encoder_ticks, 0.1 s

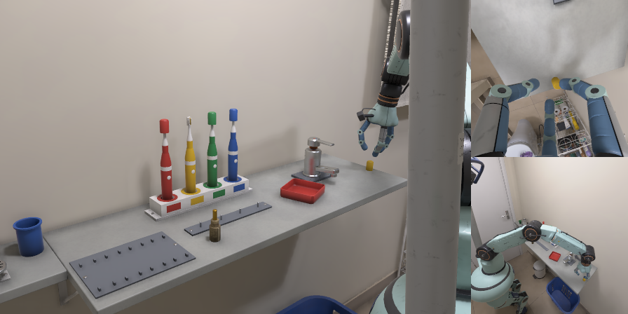R joints 51 50 60 15 60 -13, 438 -502 84, 16 0 -99, 70 -71 11, 38, tips 0 -27 147, 24 13 147, -23 14 147. Torso joints 277. Base. Camera -253 635 466, 73 -60 -31, -63 -78 1
2626,2617,2736,2222,2728,1906,38,0,-27,147,24,13,147,-23,14,147,277,0,0,2048

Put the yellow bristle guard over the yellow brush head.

2624,2670,2646,2217,2761,1918,38,0,-27,147,24,13,147,-23,14,147,277,0,0,2048
